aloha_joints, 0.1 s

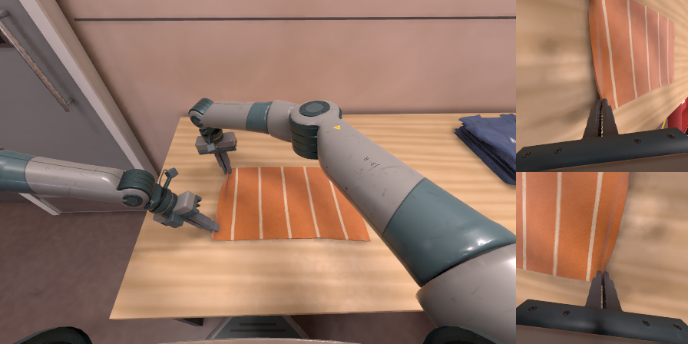R joints 81 -12 -103 50 86 -84 -116, 656 119 815, 0 -16 -99, 0 99 -16, 4. L joints 87 55 -123 130 71 -31 78, 414 139 823, 1 -56 -83, 1 -83 56, 3. Torso joints 713. Base. Head 0 50. Camera 132 3 1433, 64 0 -77, 0 -100 0
[1.520, 0.951, -2.154, 2.274, 1.240, -0.547, 1.359, 0.03, 1.410, -0.207, -1.793, 0.880, 1.496, -1.463, -2.028, 0.03, 0.713, 0.000, 0.000, 0.000, -0.001, 0.874]

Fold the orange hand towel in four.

[1.578, 0.899, -2.116, 2.330, 1.227, -0.674, 1.482, 0.05, 1.433, -0.188, -1.784, 0.919, 1.502, -1.489, -2.013, 0.00, 0.713, 0.000, 0.000, 0.000, -0.001, 0.874]
